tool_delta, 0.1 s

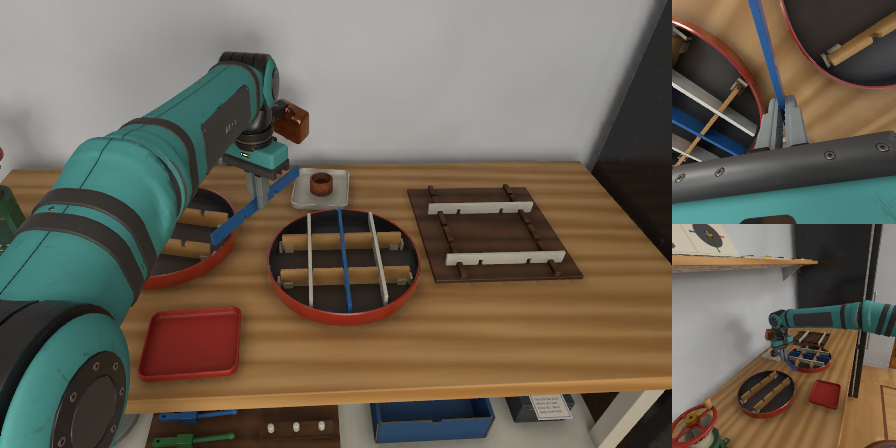R -130 507 683, 0 100 0, -86 0 51, 5. Camera 1475, 1 63 77, 100 -2 0

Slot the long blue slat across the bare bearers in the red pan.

R537556500500500482495
